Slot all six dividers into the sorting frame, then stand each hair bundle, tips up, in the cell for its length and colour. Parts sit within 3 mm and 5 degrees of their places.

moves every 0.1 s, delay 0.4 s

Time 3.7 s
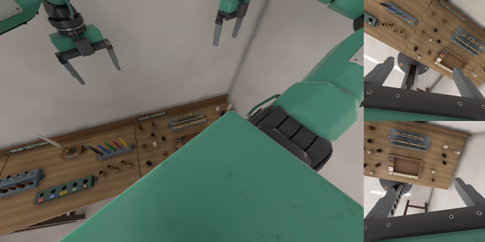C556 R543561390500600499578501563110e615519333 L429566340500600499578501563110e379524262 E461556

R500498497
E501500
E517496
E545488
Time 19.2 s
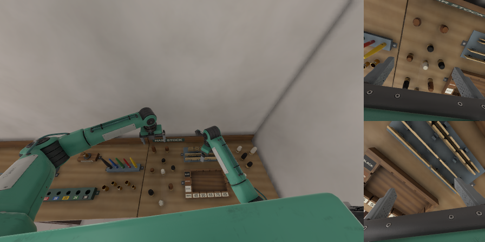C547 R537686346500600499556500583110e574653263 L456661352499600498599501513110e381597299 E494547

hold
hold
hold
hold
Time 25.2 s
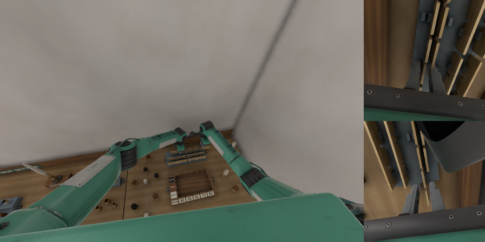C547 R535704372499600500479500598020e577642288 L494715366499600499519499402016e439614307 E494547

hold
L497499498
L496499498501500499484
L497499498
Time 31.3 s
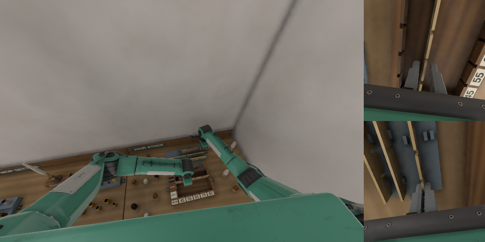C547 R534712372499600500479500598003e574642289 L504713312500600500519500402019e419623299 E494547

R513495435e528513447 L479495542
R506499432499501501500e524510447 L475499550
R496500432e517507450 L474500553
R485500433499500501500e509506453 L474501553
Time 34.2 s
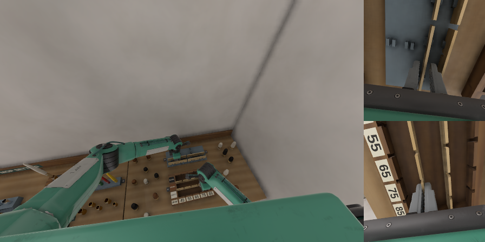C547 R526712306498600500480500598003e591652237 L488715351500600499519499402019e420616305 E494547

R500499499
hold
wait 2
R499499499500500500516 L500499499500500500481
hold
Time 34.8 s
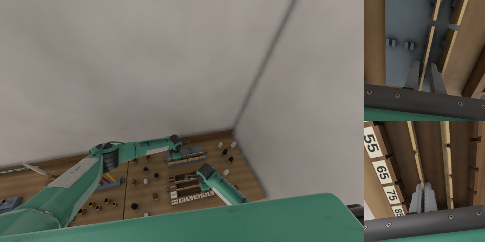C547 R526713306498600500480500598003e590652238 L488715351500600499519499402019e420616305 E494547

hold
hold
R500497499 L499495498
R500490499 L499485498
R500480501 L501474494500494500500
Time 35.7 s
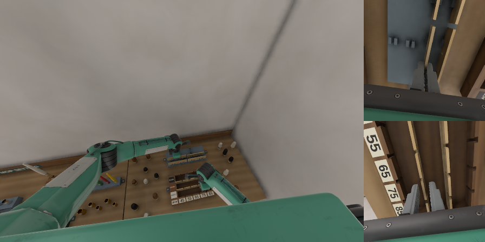C547 R526711306498600499480500598019e591652237 L487711351499600500520500402003e418615305 E494547

R499493556 L510494459501460499500e493518484
R500498556 L510498459500461499500
R499500556501500500500 L510500459501461499500
R499502555e480492542 L511502457501460499500
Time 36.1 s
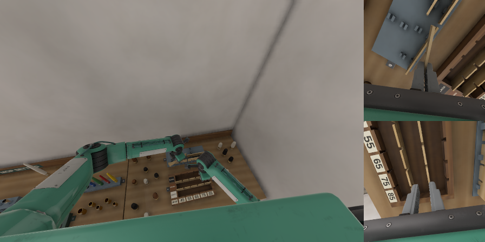C547 R526699318499600500480500598019e589652247 L491698339500600502563502422003e410614304 E494547

R500506552e480491540 L511505455501461499500
R499510543e483491533 L510509458501465499500
R500512528 L507514469501474500500
R500510512 L504513482500485500500
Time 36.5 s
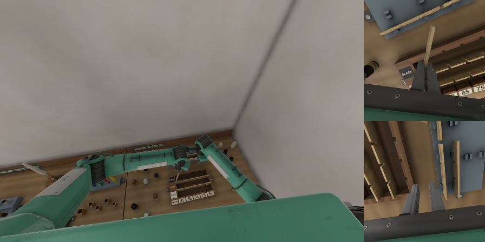C547 R526698343499600499480500598019e583650266 L496698321499600503596502471003e408623295 E494547

R500506503 L502507492500493500500
hold
R500499499
hold
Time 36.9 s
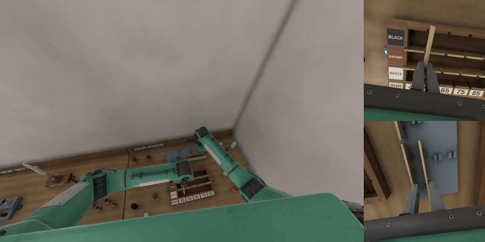C547 R526703359499600499479500598019e576647279 L499702305498600504599501516003e410634284 E494547

R498502499 L499500499
R495509498 L500503499502501500500
R493514498 L500506499503501500500
R495516498 L500509499503500500500
R498514499 L500510498502500500500
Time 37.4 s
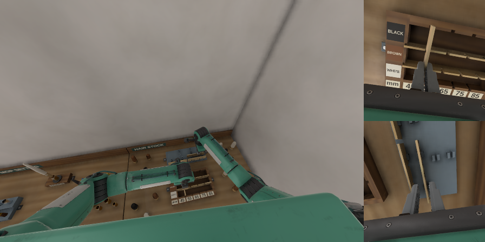C547 R526704360499600500480500598019e575647280 L500703305498600504598501519003e411636282 E494547

R500512499 L501507496
R500509499 L500505496500500500500
R500504499 L500506498498500499500e501499502
R500501499 L500510499495500499500
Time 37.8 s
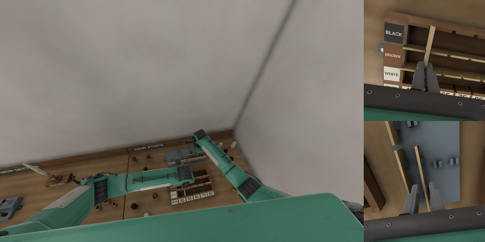C547 R524710359499600500480500598019e573647280 L500707305498600508598501519003e411637281 E494547

L500511499495500499500
L500511500496500499500
L500508500497500499500
L499504500
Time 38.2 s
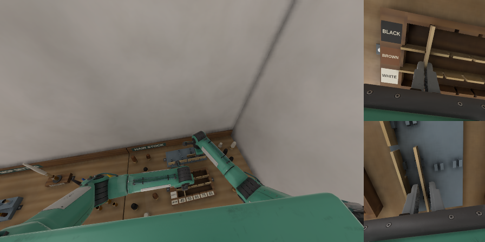C547 R524714359499600500480500598019e572647280 L500710304499600506598500519003e412637280 E494547

hold
hold
L500499499
hold
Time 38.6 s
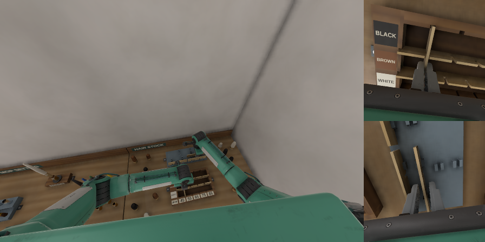C547 R524714359499600500480500598019e572647280 L500714304500600500598500519003e413638280 E494547

hold
hold
R500499499500500500481 L500499500500500500516
hold
R500499499
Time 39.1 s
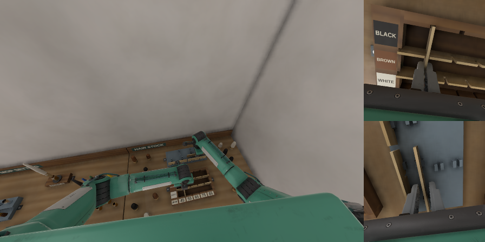C547 R524714359499600500480500598019e572647280 L500714304500600500598500519003e413638280 E494547

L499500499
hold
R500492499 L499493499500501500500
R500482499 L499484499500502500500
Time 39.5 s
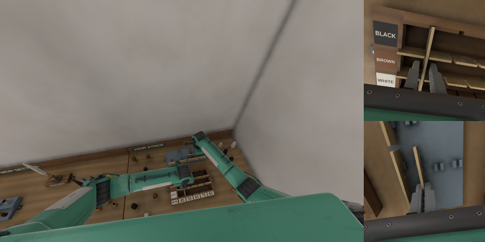C547 R524714359499600500480500598003e572647280 L500714304500600500598500519019e413638280 E494547

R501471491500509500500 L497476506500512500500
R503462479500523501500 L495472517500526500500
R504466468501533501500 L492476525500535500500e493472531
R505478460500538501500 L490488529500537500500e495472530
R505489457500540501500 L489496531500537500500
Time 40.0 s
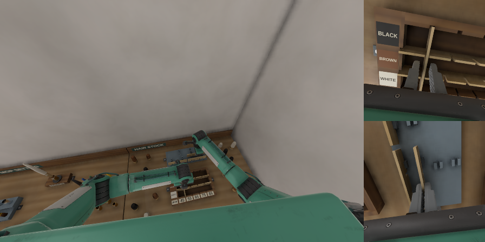C547 R524710359499600500479500598003e573647280 L500711304500600500598500518019e412637281 E494547

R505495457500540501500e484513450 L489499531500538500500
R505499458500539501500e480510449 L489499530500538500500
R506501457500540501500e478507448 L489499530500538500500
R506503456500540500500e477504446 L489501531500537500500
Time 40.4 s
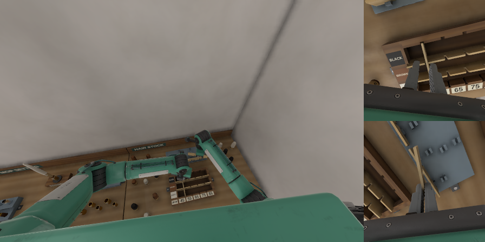C547 R526697347498600501523499597003e574652266 L497702315500600500596500472019e409627292 E494547

R506506453500539500500e475500443 L489502534500537500500
R506511460500532501500 L490504531500532500500
R504515473500522501500 L492506524501524500500
R502512486500512500500 L495506514501514500500
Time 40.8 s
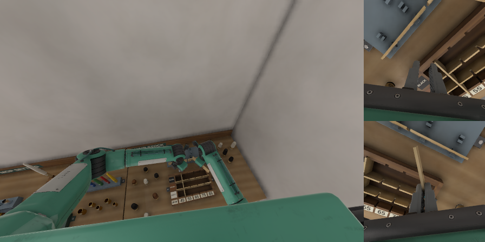C547 R528696332497600503569500572003e566657243 L493702327500600499570500429019e409617301 E494547

R501505495 L498502506
R500501498500501500500
hold
R499499499
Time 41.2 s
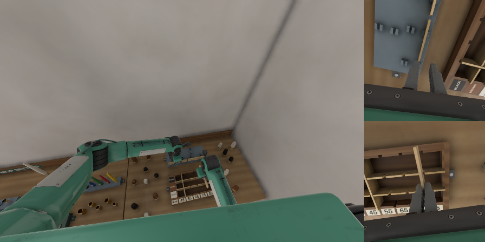C547 R531701314497600504597502524003e558656222 L488704342500600499524499403019e411612306 E494547

hold
hold
R499499500 L500500498
hold
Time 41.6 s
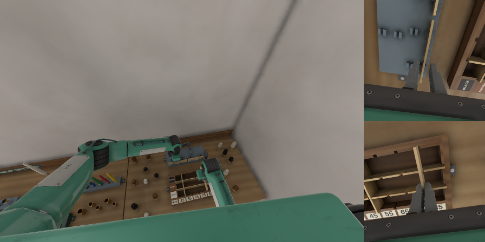C547 R531702312498600504598501520003e557655220 L487705343500600499519499402019e412611306 E494547

hold
R500500499501500500500 L501500499
R501502498502500500500 L504506500500501501500
R502505498503500500500 L506512501
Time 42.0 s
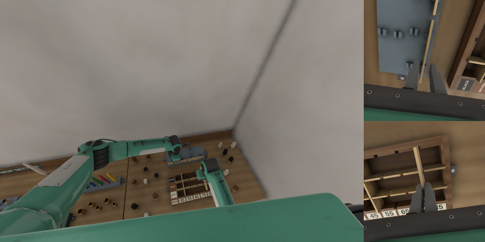C547 R531702312498600504598501520003e557655221 L487705343500600499519499402019e412612306 E494547

R502509498503500500500 L505514500
R501511497503500500500 L502514499
R500508496 L500512499
R501505496500500500500 L499509499
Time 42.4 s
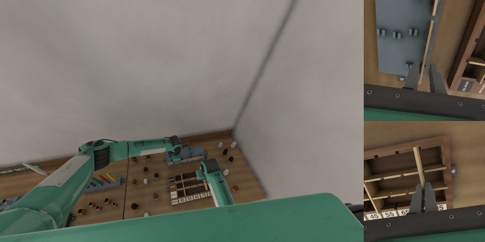C547 R531703312498600505598501520003e557655220 L488707343499600499519499402019e413612306 E494547

R500506498498500500500 L499505499
R500509498496500499500 L500502499
R500511499495500499500
R500512500494500499500
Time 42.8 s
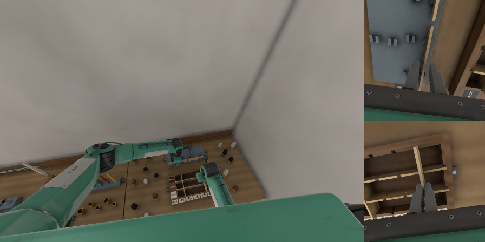C547 R531707311498600509598501520003e558655217 L489713344499600499519499402019e417615305 E494547

R500509500
R500505500498500500500
R500503499
hold
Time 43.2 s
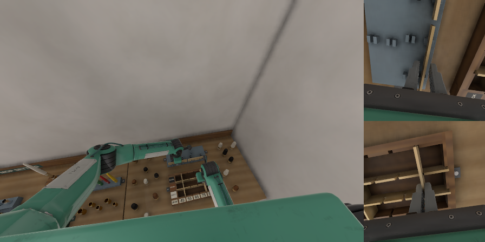C547 R531710311498600504598501520003e557655219 L489715344499600499519499402019e418616304 E494547

hold
R500499499
hold
hold
